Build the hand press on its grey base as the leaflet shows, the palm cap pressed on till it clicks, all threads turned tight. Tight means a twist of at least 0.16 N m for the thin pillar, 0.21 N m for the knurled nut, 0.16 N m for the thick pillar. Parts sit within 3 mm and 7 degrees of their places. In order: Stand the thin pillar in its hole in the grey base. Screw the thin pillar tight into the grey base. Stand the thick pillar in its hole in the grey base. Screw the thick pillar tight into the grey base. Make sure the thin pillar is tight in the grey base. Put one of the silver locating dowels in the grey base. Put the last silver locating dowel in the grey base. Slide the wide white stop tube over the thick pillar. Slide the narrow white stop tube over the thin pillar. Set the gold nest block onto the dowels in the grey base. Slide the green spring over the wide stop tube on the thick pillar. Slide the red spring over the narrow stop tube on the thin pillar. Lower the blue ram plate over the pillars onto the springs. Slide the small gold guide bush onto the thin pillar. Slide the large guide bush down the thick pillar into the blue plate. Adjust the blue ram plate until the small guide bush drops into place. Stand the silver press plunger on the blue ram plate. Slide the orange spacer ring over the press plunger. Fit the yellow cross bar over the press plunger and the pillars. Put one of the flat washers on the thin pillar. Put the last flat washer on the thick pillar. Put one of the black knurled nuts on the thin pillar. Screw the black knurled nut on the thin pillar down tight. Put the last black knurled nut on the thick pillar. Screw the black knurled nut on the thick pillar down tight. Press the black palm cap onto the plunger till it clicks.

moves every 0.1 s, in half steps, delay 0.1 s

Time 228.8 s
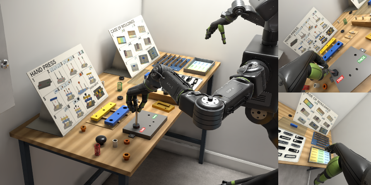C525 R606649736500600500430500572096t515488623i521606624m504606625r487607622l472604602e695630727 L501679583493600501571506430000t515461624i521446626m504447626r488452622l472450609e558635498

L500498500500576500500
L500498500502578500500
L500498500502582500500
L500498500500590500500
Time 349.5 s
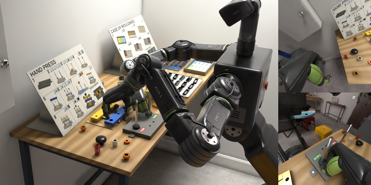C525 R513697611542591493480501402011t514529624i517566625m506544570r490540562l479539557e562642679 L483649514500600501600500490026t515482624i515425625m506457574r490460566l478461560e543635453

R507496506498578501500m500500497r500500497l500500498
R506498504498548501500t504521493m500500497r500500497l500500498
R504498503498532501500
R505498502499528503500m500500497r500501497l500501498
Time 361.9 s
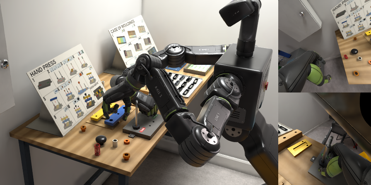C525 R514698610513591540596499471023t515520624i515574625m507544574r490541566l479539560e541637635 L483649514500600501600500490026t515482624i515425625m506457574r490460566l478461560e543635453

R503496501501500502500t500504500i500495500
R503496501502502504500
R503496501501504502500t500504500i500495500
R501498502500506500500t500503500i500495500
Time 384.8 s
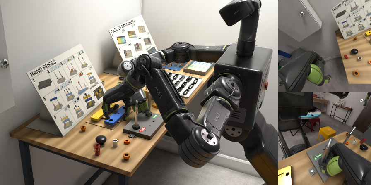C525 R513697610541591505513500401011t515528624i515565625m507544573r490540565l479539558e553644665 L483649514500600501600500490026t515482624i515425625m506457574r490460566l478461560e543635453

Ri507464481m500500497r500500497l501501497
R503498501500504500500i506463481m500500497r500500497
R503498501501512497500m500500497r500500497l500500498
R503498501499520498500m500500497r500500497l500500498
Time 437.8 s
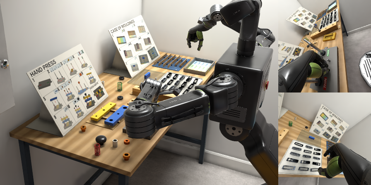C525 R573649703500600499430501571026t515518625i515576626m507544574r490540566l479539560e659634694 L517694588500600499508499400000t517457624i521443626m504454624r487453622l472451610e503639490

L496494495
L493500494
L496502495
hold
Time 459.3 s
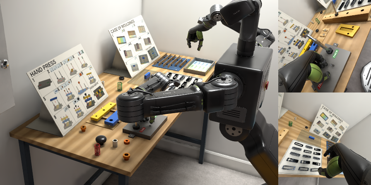C525 R573649703500600499430501571026t515518625i515576626m507544574r490540566l479539560e659634694 L514697593506599486556486419019t515471624i521437625m504436626r487436622l472434609e496637508

L501504497i499500501
L499498498
Li500499501
hold
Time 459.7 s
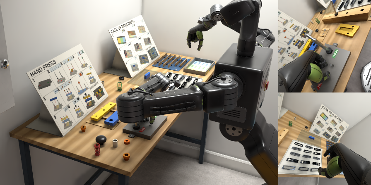C525 R573649703500600499430501571026t515518625i515576626m507544574r490540566l479539560e659634695 L515697593506599486556486419019t515471624i521437625m504436625r487436622l472434609e496637508

Lm501501500
L501498497
Li500499500
hold
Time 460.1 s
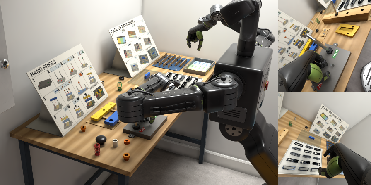C525 R573649703500600499430501571026t515518625i515576626m507544574r490540566l479539560e659634695 L515697593506599486556485419019t515471624i521437626m504435625r487436622l472434609e496637508

hold
Li499498500
hold
L500498500493500503500m501502500
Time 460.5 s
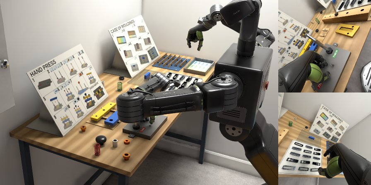C525 R573649703500600499430501571026t515518625i515576626m507544574r490540566l479539560e659634694 L514697593506599486556485419020t515471624i521436625m504435625r487436622l472434609e496637508

L504496503481500507500
L504494505481500507500
L501496502489500505500m500503499
hold
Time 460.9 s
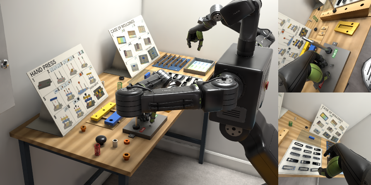C525 R573649703500600499430501571026t515518625i515576626m507544574r490540566l479539560e659634694 L515697594502597476557479420020t515471624i521436625m504435626r487436622l472434609e494635516

hold
hold
Lm501502499
Lm500498500
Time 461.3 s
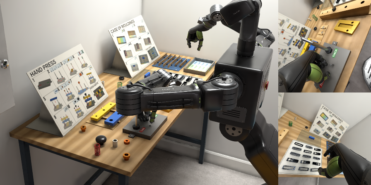C525 R573649703500600499430501571026t515518625i515576626m507544574r490540566l479539560e659634695 L515697593501597475557479421019t515471624i521436625m504436626r487436622l472434609e494635516

hold
hold
Lm501498500
hold
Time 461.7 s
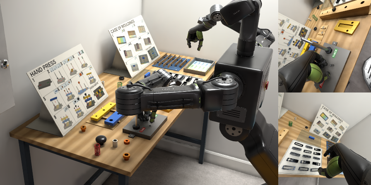C525 R573649703500600499430501571026t515518625i515576626m507544574r490540566l479539560e659634695 L515697593501597475557479421021t515471624i521435625m503434626r487436622l472434609e494635516

Lm501498500
hold
Lm500498500
hold
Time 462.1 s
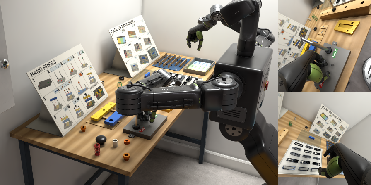C525 R573649703500600499430501571026t515518625i515576626m507544574r490540566l479539560e659634695 L515697593501597475557479421023t515471624i521435625m504430626r487436622l472434609e494635516

Lm500498500
Lm500500499
hold
hold
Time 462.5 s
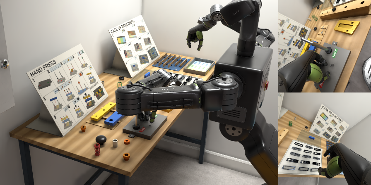C525 R573649703500600499430501571026t515518625i515576626m507544574r490540566l479539560e659634695 L515697593501597475557479421024t515471624i520435625m504428626r487436622l472434609e494635516

hold
L504500498499500507500
L504500500495500513500
L507500501494500516500
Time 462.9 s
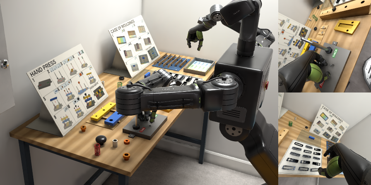C525 R573649703500600499430501571026t515518625i515576626m507544574r490540566l479539560e659634695 L515697593498597475558480421024t515471624i520435625m503428626r487436622l472434609e494635519

L504500500495500518500i500499500
L504502498495500518500
L504500498497500517500m500501499
L504500498498500510500
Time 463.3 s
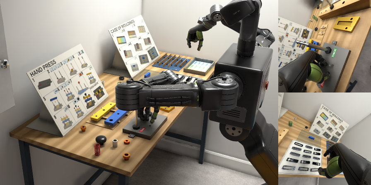C525 R573649703500600499430501571026t515518625i515576626m507544574r490540566l479539560e659634695 L515697594486595471560485421024t515471624i520435625m503428625r487436622l472434609e493634526

hold
Li500499500
hold
L502498499
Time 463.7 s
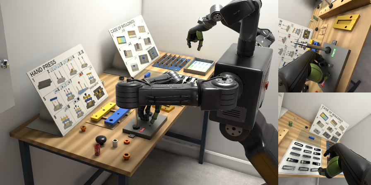C525 R573649703500600499430501571026t515518625i515576626m507544574r490540566l479539560e659634695 L515697594483594470561486422024t515471624i521435625m503429625r487436622l472434609e493635527

Li500501500m500498499
Lm500498500
Li500501500m501498500
Li500499500m501497501
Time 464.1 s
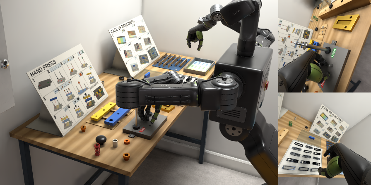C525 R573649703500600499430501571026t515518625i515576626m507544574r490540566l479539560e659634695 L516697594483594470561486422024t515471624i521436625m503427625r487436622l472434609e493635527

Li500499500
Lm500497500
Lm499498500
hold
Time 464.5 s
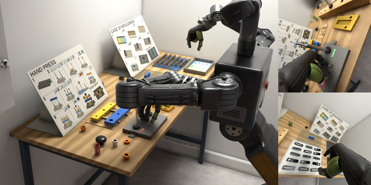C525 R573649703500600499430501571026t515518625i515576626m507544574r490540566l479539560e659634695 L516697594483594470560486422026t515471624i521435625m504423625r487436622l472434609e493635527

Lm499498500
hold
Lm500498500
Lm501498500
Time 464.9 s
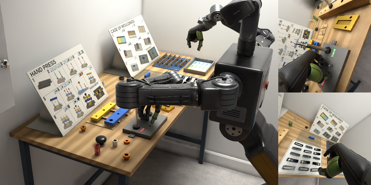C525 R573649703500600499430501571026t515518625i515576626m507544574r490540566l479539560e659634695 L516697594483594470561486422028t515471624i521435625m503421625r487436622l472434609e493635527

Lm501497500
hold
Lm500497500
Lm500497500
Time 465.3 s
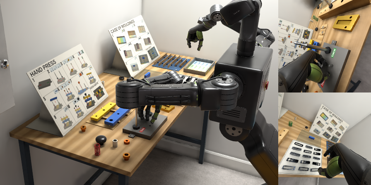C525 R573649703500600499430501571026t515518625i515576626m507544574r490540566l479539560e659634695 L516697594483594470561486422029t515471624i521435625m504418625r487436622l472434609e493635527

hold
Lm500498500
Lm500498500
L501496497
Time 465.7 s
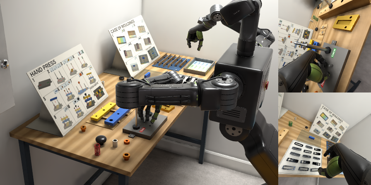C525 R573649703500600499430501571026t515518625i515576626m507544574r490540566l479539560e659634695 L516697594483594470561486422030t515471624i521435625m504415625r487436622l472434609e493635527

L501488497
L499474498504500498500
L497458495521500488500
L496448491539498479500e508490401
